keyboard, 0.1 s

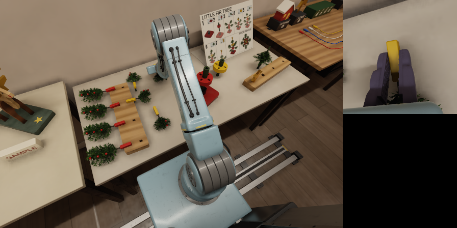R -88 646 779, -33 56 76, 92 0 40, 13. Base. Camera 698, 0 83 55, 100 0 0

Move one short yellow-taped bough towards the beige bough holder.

> a3 f1 s2 e2 x12
